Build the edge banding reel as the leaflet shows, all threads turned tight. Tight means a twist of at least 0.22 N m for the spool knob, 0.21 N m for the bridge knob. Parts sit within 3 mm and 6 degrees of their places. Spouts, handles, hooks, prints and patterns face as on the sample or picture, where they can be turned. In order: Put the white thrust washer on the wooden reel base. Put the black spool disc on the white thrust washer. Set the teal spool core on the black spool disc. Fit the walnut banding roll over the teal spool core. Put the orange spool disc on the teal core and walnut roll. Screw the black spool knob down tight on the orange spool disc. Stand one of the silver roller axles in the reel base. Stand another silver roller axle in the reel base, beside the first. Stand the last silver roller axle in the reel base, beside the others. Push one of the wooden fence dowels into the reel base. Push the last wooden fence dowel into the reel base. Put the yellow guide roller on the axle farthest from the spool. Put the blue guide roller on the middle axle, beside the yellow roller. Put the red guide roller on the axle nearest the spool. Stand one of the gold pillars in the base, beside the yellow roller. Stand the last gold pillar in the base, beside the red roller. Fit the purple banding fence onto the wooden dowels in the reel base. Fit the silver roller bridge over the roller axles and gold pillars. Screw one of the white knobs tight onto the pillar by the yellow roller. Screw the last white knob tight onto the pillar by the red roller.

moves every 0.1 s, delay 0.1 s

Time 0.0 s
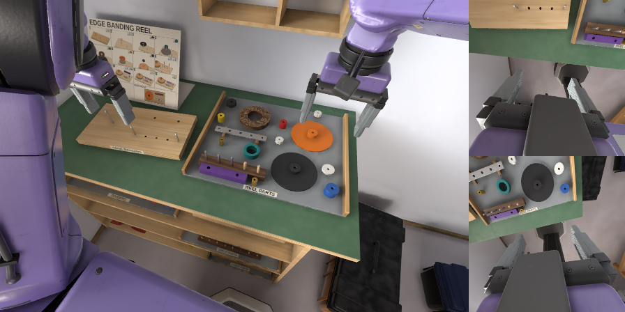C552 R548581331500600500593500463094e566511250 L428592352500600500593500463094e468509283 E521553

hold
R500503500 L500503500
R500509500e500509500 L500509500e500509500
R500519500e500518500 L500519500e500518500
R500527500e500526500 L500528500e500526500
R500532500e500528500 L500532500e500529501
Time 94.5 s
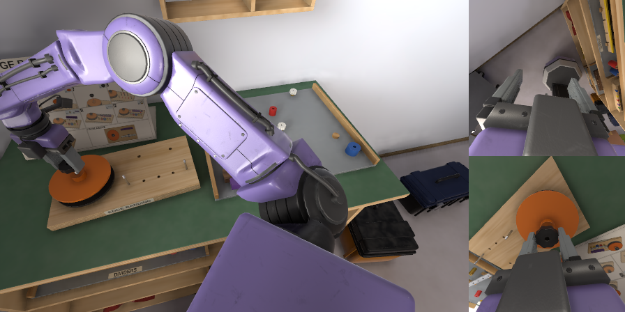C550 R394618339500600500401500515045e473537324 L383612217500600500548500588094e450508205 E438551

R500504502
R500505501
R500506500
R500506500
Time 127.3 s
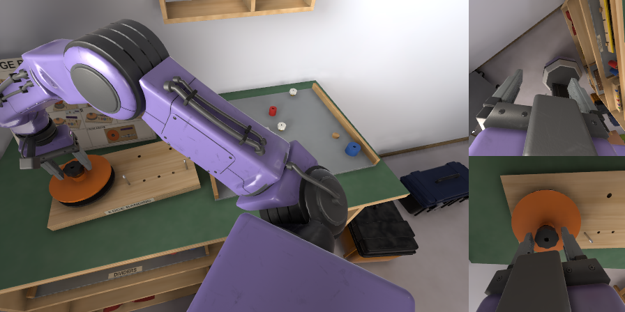C550 R394623339500600500589500546057e467536313 L383612217500600500548500588094e450508205 E438551

R505471500
R511467500
R526471499
R540480500
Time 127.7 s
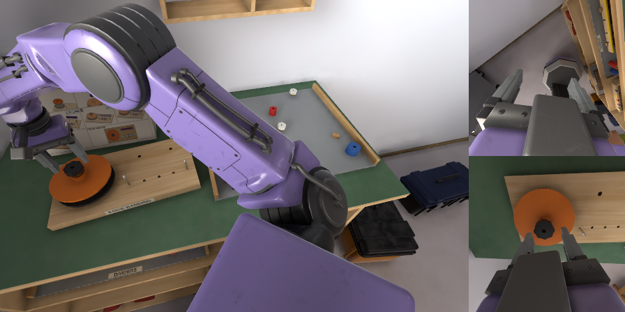C550 R396614339499600500589500546057e470532312 L383612217500600500548500588094e450508205 E438551

R553494500
R559506500
R561516500
R560521500
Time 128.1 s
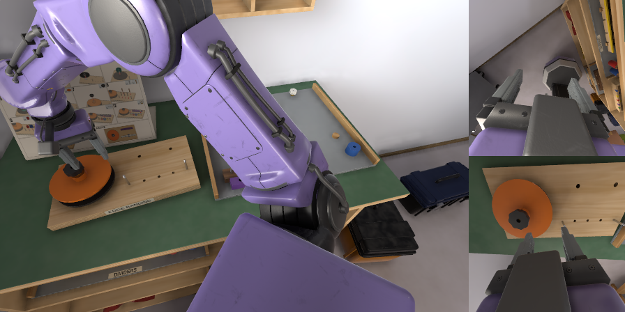C550 R413612339499600500589501546057e481520311 L383612217500600500548500588094e450508205 E438551

R554521500
R547519499
R535515499
R524511499
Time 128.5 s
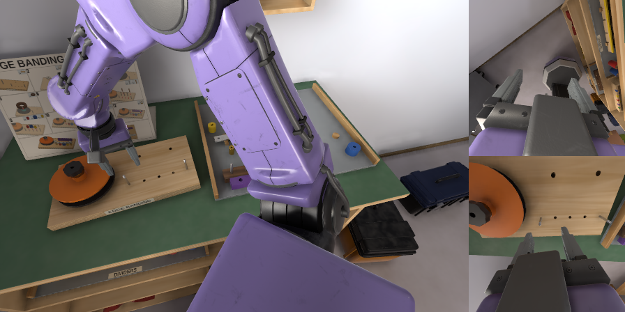C550 R430619339499600500589501546057e490514310 L383612217500600500548500588094e450508205 E438551

R513506500500500499500
hold
hold
hold
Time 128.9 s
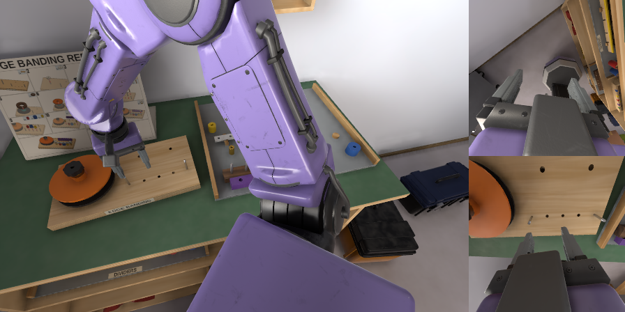C550 R435621339500600500589500546057e493512311 L383612217500600500548500588094e450508205 E438551

hold
B500500496
B500500484
B500500466
R502500501 L501499502 B500500450
